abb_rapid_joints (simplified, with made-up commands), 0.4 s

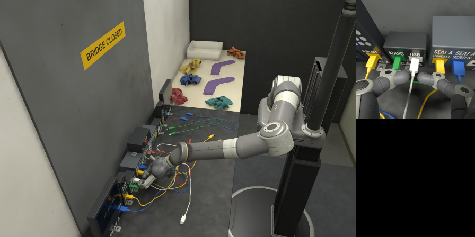R joints -88 87 -64 100 133 28 29, 668 393 54, 75 15 -65, 12 -99 -10, 14, tips 0 -24 160, 30 126 156, 0 13 159, -30 126 156. Torso joints 870. Camera 225 1206 1047, 24 -78 -58, -96 -27 -3
MoveAbsJ [-88.0,87.0,-63.8,100.4,133.1,28.1,28.9], v10, fine, tool0;
g_MoveTo 13.8;
Set_thumb [0.0,-23.7,159.9];
Set_index [30.3,126.2,155.5];
Set_middle [0.0,13.3,158.7];
Set_ring [-30.3,125.9,155.7];
Set_torso [870.1];

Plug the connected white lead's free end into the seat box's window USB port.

MoveAbsJ [-89.3,77.7,-63.0,106.7,121.7,34.0,23.8], v150, fine, tool0;
g_MoveTo 26.5;
Set_thumb [0.0,-26.2,157.9];
Set_index [30.3,125.6,156.0];
Set_middle [0.0,22.8,159.6];
Set_ring [-30.3,124.8,156.7];
